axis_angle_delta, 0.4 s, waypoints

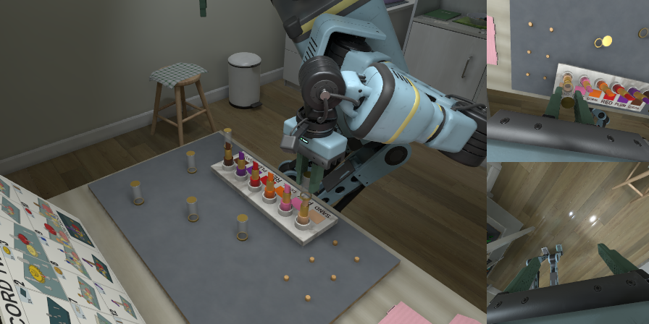R 438 -345 246, 0 0 -100, 0 -100 0, 110. L 221 557 148, 0 -1 -100, 57 -82 1, 23. Base. Camera 384 1123 614, -5 -81 -59, -100 6 0

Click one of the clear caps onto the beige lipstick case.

left position: 0.0 0.0 -4.5; rotation: 0.49 -0.84 -0.24 0.1; gripper: 0.0
base: 0.0 0.0 0.0
